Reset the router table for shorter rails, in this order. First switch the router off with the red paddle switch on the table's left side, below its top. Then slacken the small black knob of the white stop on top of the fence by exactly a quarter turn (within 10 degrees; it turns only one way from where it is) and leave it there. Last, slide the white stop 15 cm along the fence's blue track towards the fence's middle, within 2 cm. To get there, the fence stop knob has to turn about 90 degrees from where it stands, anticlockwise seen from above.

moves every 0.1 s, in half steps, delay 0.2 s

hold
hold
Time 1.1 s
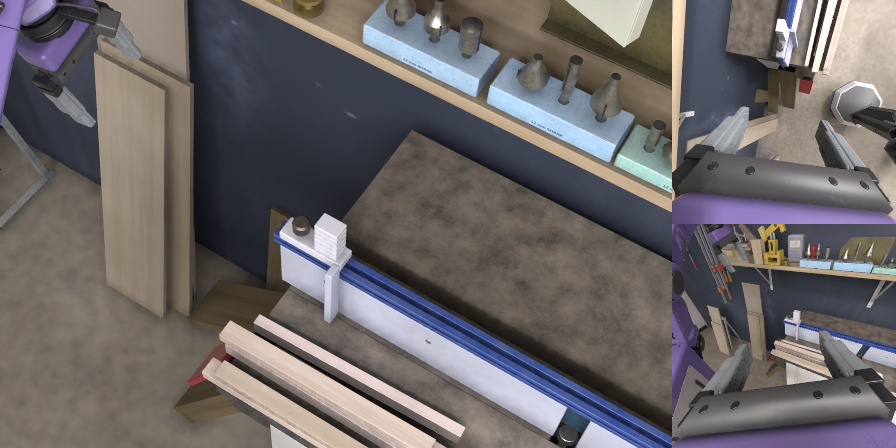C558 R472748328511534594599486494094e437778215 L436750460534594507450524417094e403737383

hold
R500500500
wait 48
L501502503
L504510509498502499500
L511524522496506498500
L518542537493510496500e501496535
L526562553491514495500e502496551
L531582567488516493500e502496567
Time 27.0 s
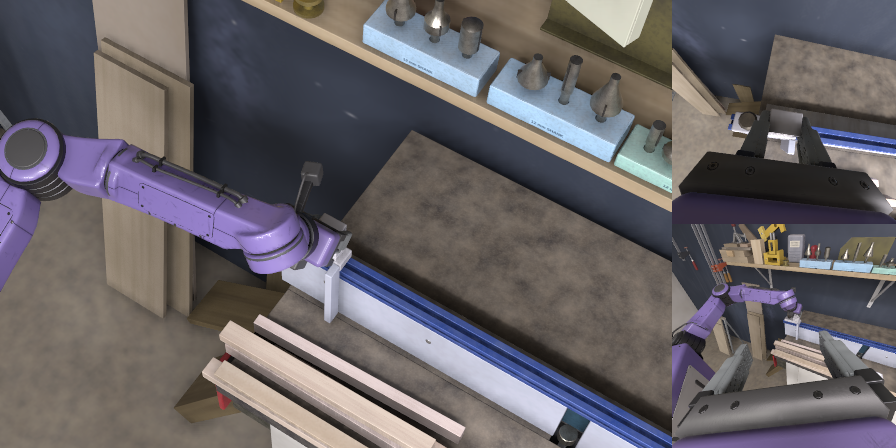C558 R472748328511533594599486494094e437778215 L506820452536577554583500444039e409780454

L568500455
L582500447
L586500443
L587500441
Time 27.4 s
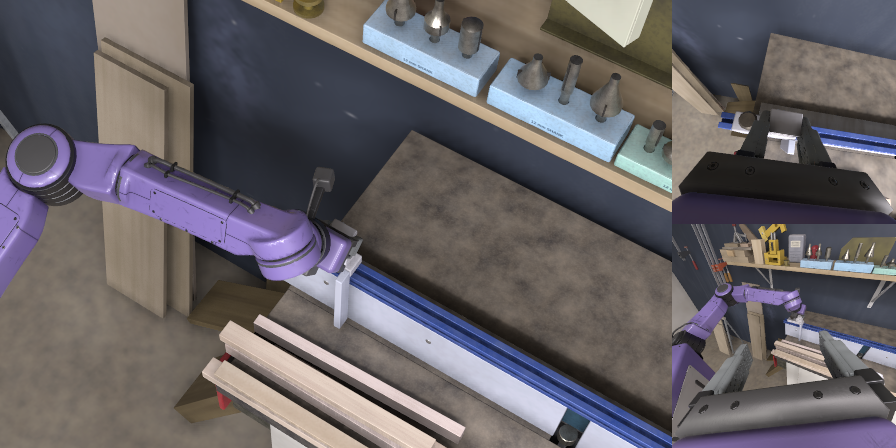C558 R471748328511534594599486494094e437778215 L513820447535577553583500445039e417779448

L586500443
L584500443
L579500448
L566500454
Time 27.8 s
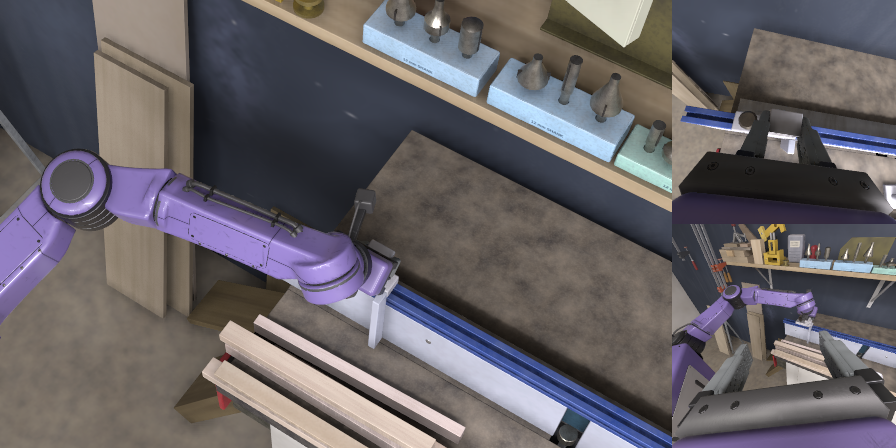C558 R471748328511534594599486494094e437778215 L526820438535577553583500445039e430779437

L552500464
L531500476
hold
hold
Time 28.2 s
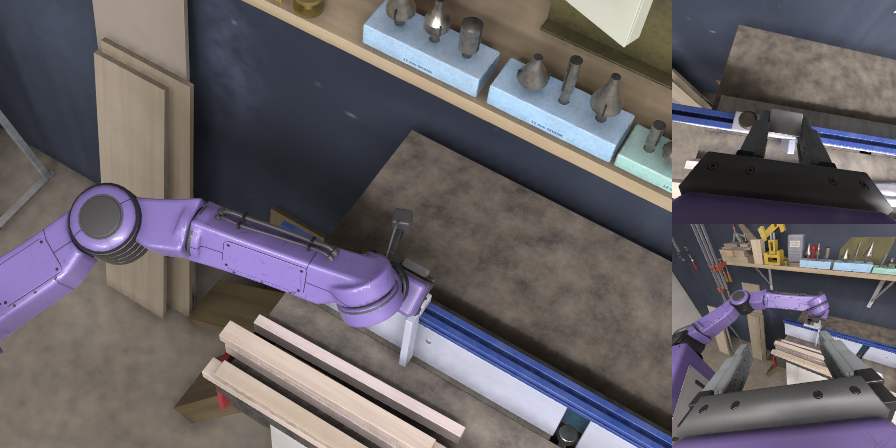C558 R472748328511534594599486494094e437778215 L536820432535577553583500445039e437781427

hold
L502500496
hold
L501500498503502499516
hold
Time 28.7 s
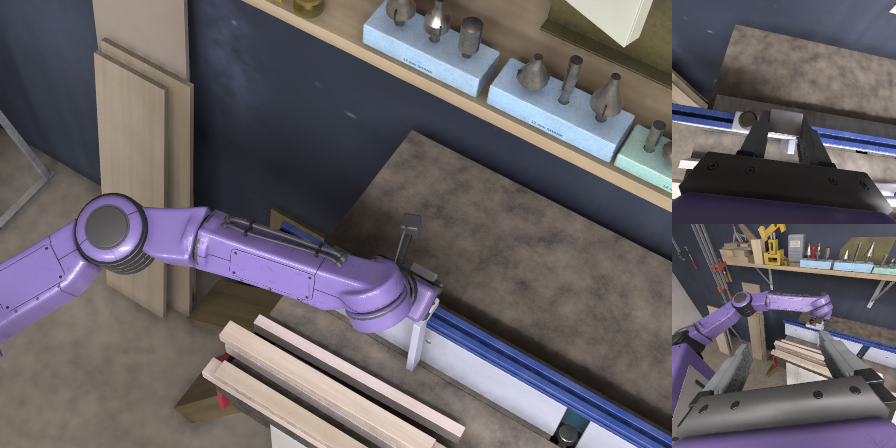C558 R472748328511534594599486494094e437778215 L537820431535577553583500445039e438781426

L496496498
L489480492
L479462477500500500539
L467434457
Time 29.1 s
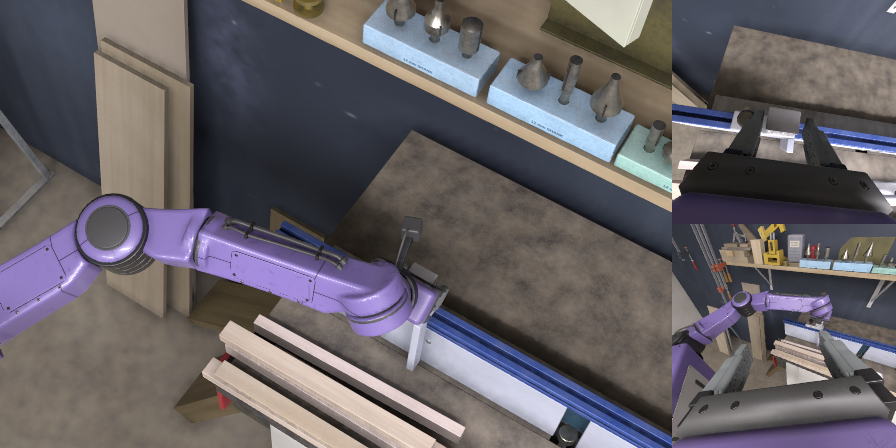C558 R472748328511533594599486494094e437778215 L537819430536576554583500444055e437781426

L458412440
L451398427
L450396425500500500500
L454406434
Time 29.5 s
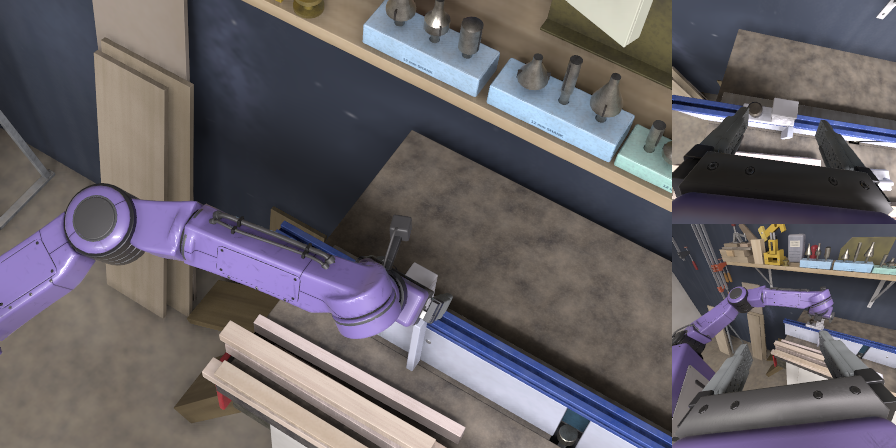C558 R472748328511534594599486494094e437778215 L531807422536576554583500444094e434773425

L463424448
L475452466
hold
hold
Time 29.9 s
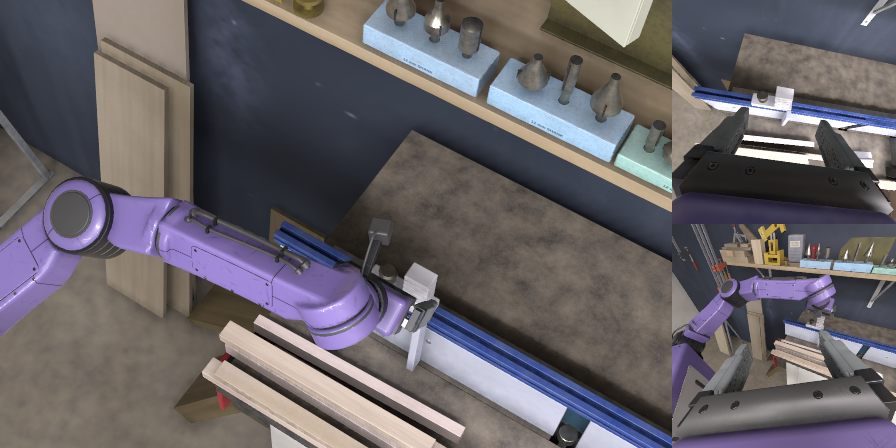C558 R472748328511533594599486494094e437778215 L525794413536576554583500444094e432766422

hold
L500498500
hold
hold
hold
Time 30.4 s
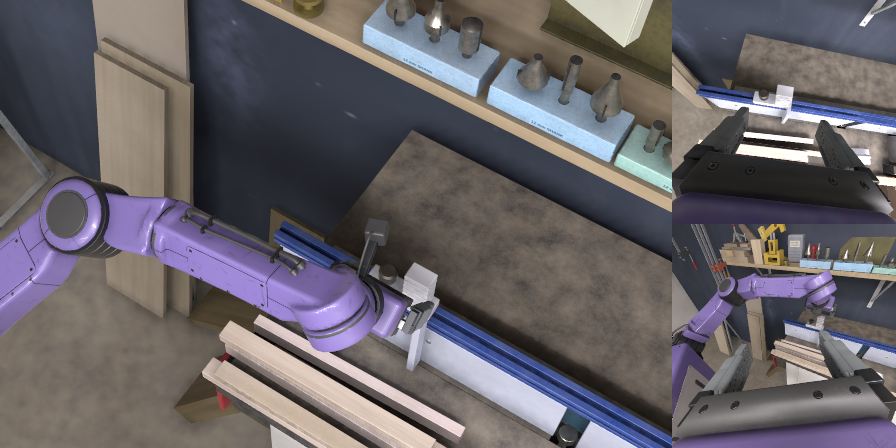C558 R472748328511534594599486494094e437778215 L524793412536576554583500444094e431765421

hold
hold
hold
hold
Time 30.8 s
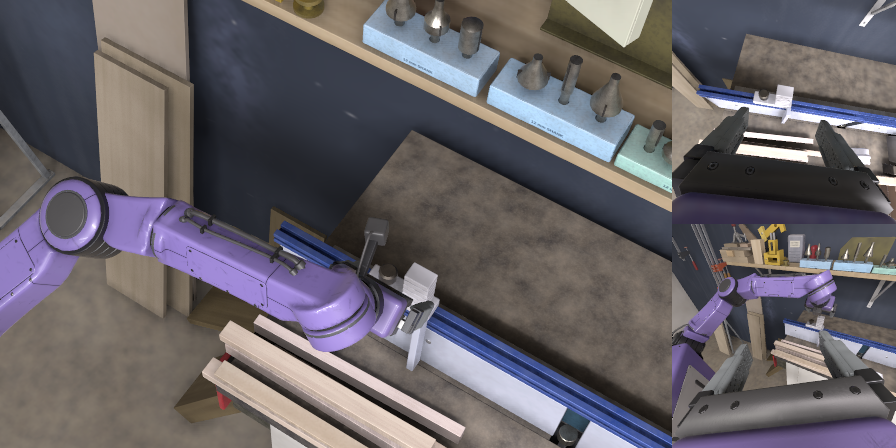C558 R472748328511534594599486494094e437778215 L524793412536576554583500444094e431765421

hold
hold
hold
hold
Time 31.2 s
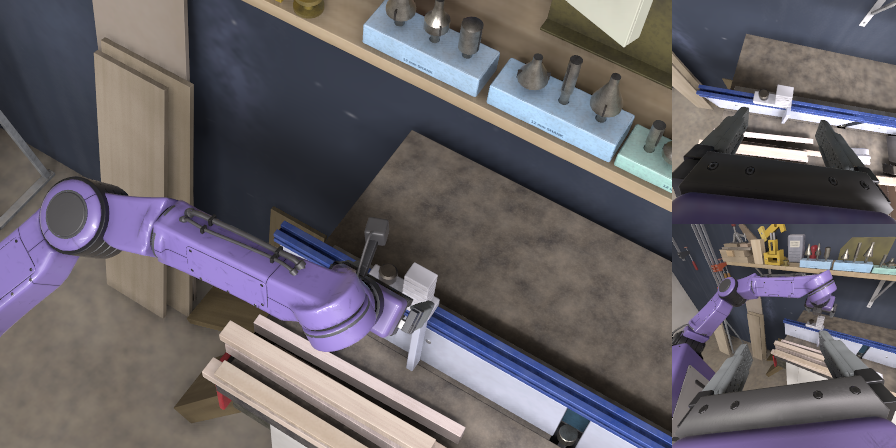C558 R472748328511533594599486494094e437778215 L524793412536576554583500444094e431765421

done
